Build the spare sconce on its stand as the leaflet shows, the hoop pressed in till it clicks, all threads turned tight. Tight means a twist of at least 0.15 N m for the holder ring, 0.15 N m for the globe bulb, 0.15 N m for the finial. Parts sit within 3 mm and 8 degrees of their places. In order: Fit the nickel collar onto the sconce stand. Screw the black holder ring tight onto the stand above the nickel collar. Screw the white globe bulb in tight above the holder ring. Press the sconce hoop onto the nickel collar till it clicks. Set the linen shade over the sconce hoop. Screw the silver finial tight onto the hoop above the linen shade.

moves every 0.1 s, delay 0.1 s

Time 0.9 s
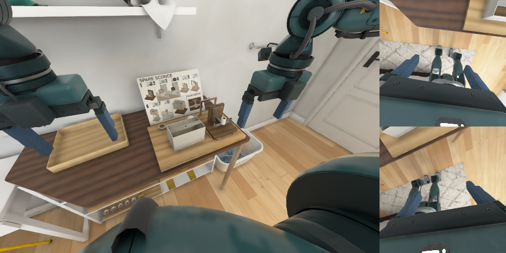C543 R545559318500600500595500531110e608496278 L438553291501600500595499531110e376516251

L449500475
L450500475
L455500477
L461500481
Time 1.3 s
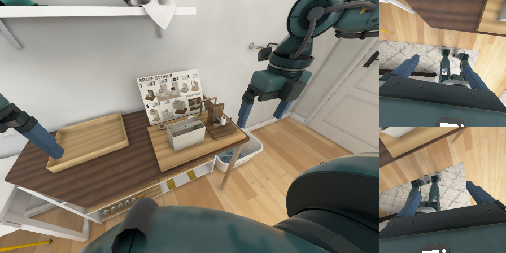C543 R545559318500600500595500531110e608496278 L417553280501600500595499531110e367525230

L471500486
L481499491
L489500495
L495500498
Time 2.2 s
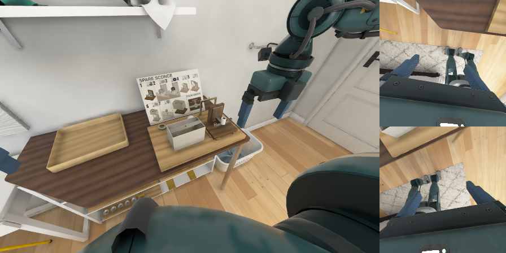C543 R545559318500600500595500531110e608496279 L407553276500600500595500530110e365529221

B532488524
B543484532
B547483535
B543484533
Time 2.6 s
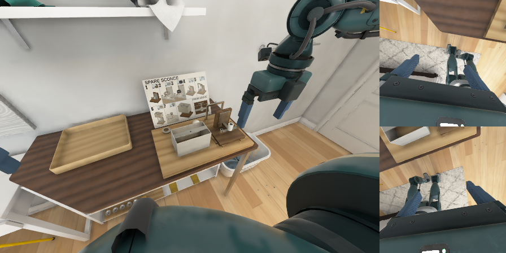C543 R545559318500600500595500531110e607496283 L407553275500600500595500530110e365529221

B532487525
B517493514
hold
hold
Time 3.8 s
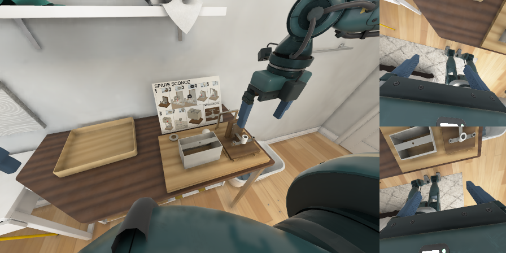C543 R545559318500600500595500531110e608496278 L407553276500600500595500530110e365529221

R501499501500501501500
R502498503501503503500
R504497506502506504500
R505497508502508506500
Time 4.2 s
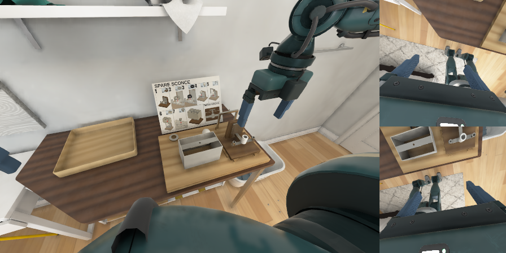C543 R545558319497600501596502528110e610498277 L407553276500600500595500530110e365529221

R506496510502509507500
R507495511502510509500
R507495513502512511500
R507496515501513512500
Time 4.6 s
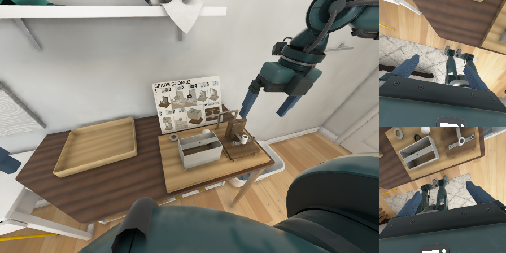C543 R548556323485599505598514514110e617507275 L407553276500600500595500530110e365529221

R506497516500514513500
R505499516500514514500
R502500518499514515500e512540504
R498500519498512516500e508543510
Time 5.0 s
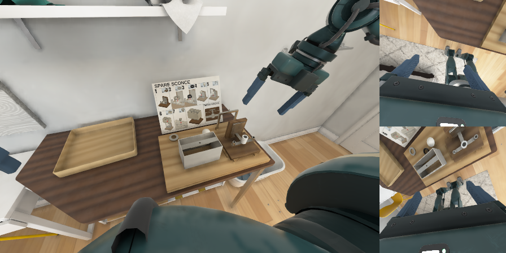C543 R550555330467594510594534494110e623522275 L407553276500600500595500530110e365529221

R493501520497511516500e504544515
R487502520496510516500e499542520
R480502520494508516500e494542525
R473501520494506515500e488538531
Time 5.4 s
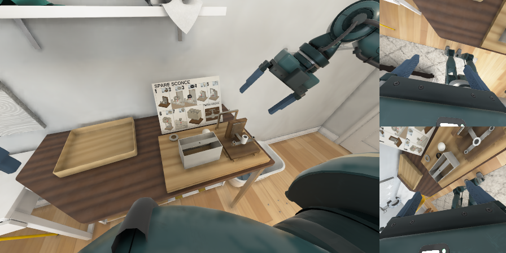C543 R546556339447584512581555477110e622541284 L407553276500600500595500530110e365529221

R465498520494504513500e482532534
R458495518494502511500e475525540
R452493515493500509500e470518542
R448492511494498506500e464511543
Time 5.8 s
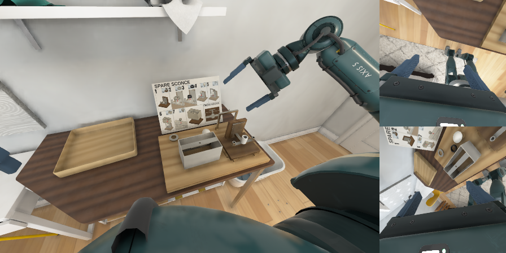C543 R530554347433573507568565467110e611553301 L407553276500600500595500530110e365529221

R443491507495496503500e462503541
R440495502497495499500e456495541
R441502498498494493500e455489537
R446511496499492489500e455483532
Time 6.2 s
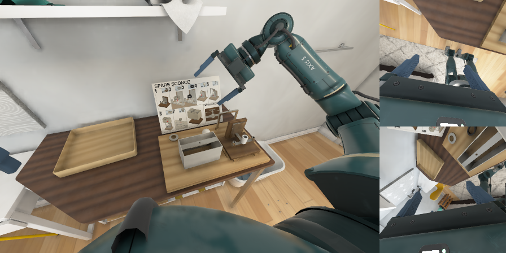C543 R504552349432573497570564467110e592551319 L407553276500600500595500530110e365529221

R455521495501491486500e458483525
R465529495502491483500e462484519
R475533496504492482500e467484514
R483534497504492482500e470486511
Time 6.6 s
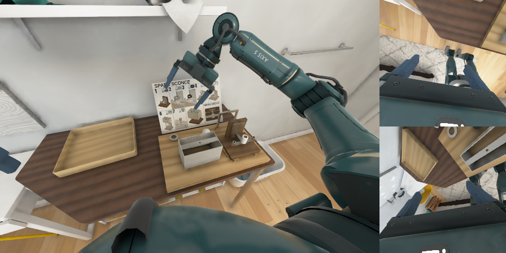C543 R486562347451587490586546478110e575544328 L407553276500600500595500530110e365529221

R489533498504492482500e473489507
R494529501505493483500e475489506
R497525502505494485500e479487504
R499521502505494486500e480489503
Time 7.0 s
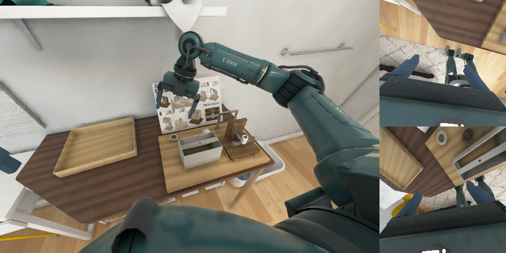C543 R482576347477597493597522491110e564539330 L407553276500600500595500530110e365529221

R501517503504495488500e483490502
R502513503504496490500e487490501
R502510503504497492500
R502507502503498493500
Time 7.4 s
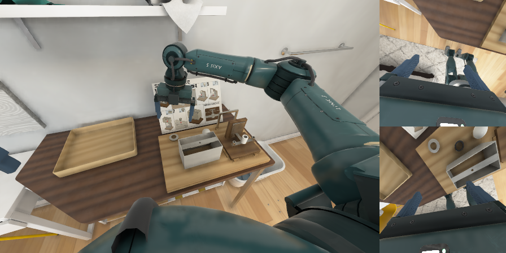C543 R483583348494600498600506499110e558535331 L407553276500600500595500530110e365529221

R501505502501499495500
hold
hold
hold
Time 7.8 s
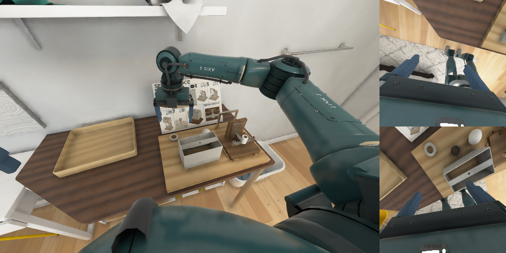C543 R483584349500600500600500500110e556535331 L407553276500600500595500530110e365529221

hold
R498510506501499500462
R496521513
R494533520501498500500
R492541524500497500500
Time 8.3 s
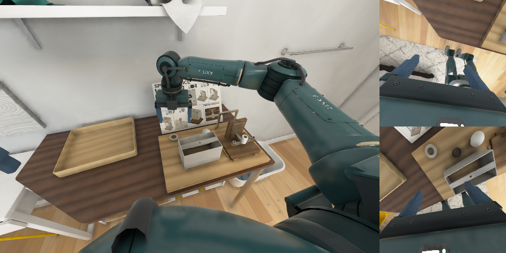C543 R482590353500600500600500501094e553539332 L407553276500600500595500530110e365529221

R491545526500497500500
R491546527500497501500
R491545527501497501500
R492543526501497500500
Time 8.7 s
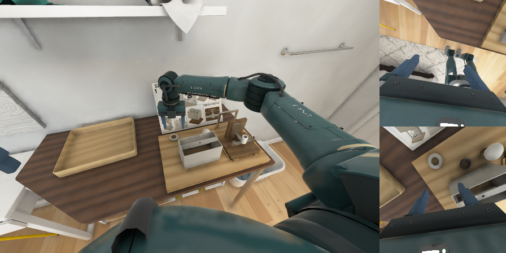C543 R478610364500600500600500506072e544549331 L407553276500600500595500530110e365529221

R493538522
R494531519501498500500
R495521514
R497514508
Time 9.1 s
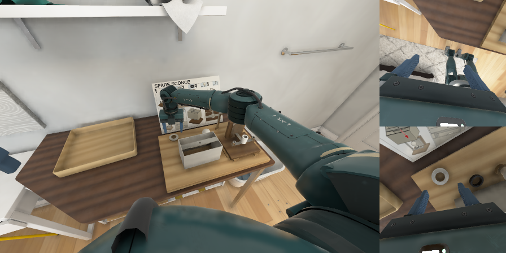C543 R475625373500600500600500510072e533556328 L407553276500600500595500530110e365529221

R499507504
hold
hold
hold
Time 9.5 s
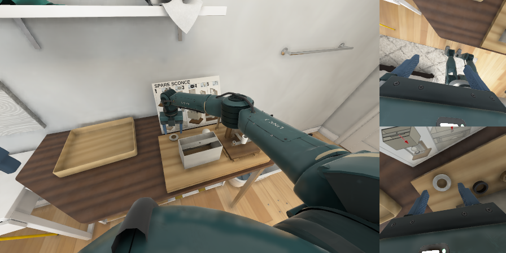C543 R474628374500600501600500510072e531557328 L407553276500600500595500530110e365529221

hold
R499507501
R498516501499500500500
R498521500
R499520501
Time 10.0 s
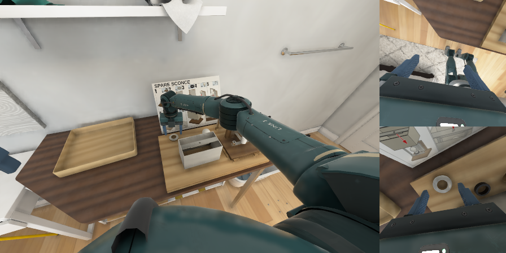C543 R474632375500600500600500510072e528560326 L407553276500600500595500530110e365529221

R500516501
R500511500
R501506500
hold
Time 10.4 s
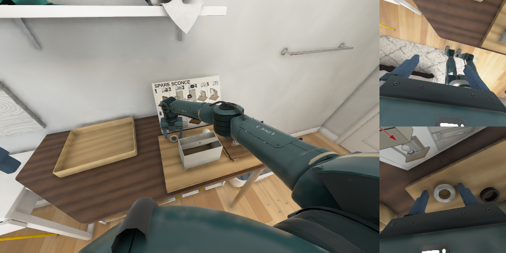C543 R474638375500600500600500510072e525562324 L407553276500600500595500530110e365529221

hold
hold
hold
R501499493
